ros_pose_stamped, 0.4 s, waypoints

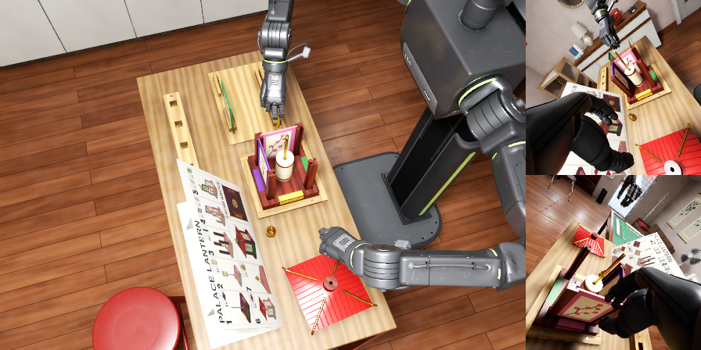R 466 -74 228, -3 4 -100, 36 93 2, 20, tips 12 23 105, 20 56 106, 5 56 105, -8 34 55, -18 33 50. L 462 350 283, 0 0 -100, -37 93 0, 49, tips 13 -8 104, 20 -71 106, 5 -70 105, -8 -34 56, -18 -33 50. Base. Camera 718 598 1296, -13 -42 -90, -96 28 1
right_pose: {position: {x: 0.4657, y: -0.0740, z: 0.2277}, orientation: {x: -0.182, y: -0.983, z: -0.015, w: 0.016}}
right_gripper: {position: 0.0203}
right_thumb: {thumb_x: 0.0122, thumb_y: 0.0228, thumb_z: 0.1049}
right_index: {index_x: 0.0203, index_y: 0.0556, index_z: 0.1056}
right_middle: {middle_x: 0.0054, middle_y: 0.0557, middle_z: 0.1052}
right_ring: {ring_x: -0.0084, ring_y: 0.0343, ring_z: 0.0551}
right_little: {little_x: -0.0180, little_y: 0.0331, little_z: 0.0498}
left_pose: {position: {x: 0.4617, y: 0.3503, z: 0.2830}, orientation: {x: -0.187, y: 0.982, z: 0.001, w: 0.000}}
left_gripper: {position: 0.0494}
left_thumb: {thumb_x: 0.0128, thumb_y: -0.0085, thumb_z: 0.1045}
left_index: {index_x: 0.0196, index_y: -0.0707, index_z: 0.1055}
left_middle: {middle_x: 0.0054, middle_y: -0.0702, middle_z: 0.1053}
left_ring: {ring_x: -0.0082, ring_y: -0.0335, ring_z: 0.0559}
left_little: {little_x: -0.0177, little_y: -0.0325, little_z: 0.0505}
base: {forward: 0.0000, left: 0.0000, turn_left: 0.000}

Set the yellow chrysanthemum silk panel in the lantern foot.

right_pose: {position: {x: 0.4497, y: -0.1336, z: 0.2312}, orientation: {x: -0.462, y: -0.885, z: -0.032, w: 0.045}}
right_thumb: {thumb_x: 0.0123, thumb_y: 0.0226, thumb_z: 0.1049}
right_index: {index_x: 0.0203, index_y: 0.0558, index_z: 0.1056}
right_middle: {middle_x: 0.0048, middle_y: 0.0554, middle_z: 0.1058}
right_ring: {ring_x: -0.0085, ring_y: 0.0343, ring_z: 0.0553}
right_little: {little_x: -0.0174, little_y: 0.0332, little_z: 0.0493}
left_pose: {position: {x: 0.4616, y: 0.3500, z: 0.2833}, orientation: {x: -0.188, y: 0.982, z: 0.001, w: 0.000}}
left_gripper: {position: 0.0496}
left_thumb: {thumb_x: 0.0129, thumb_y: -0.0085, thumb_z: 0.1045}
left_index: {index_x: 0.0196, index_y: -0.0709, index_z: 0.1055}
left_middle: {middle_x: 0.0055, middle_y: -0.0695, middle_z: 0.1053}
left_ring: {ring_x: -0.0083, ring_y: -0.0337, ring_z: 0.0557}
left_little: {little_x: -0.0175, little_y: -0.0325, little_z: 0.0506}
base: {forward: -0.0001, left: -0.0001, turn_left: 0.000}
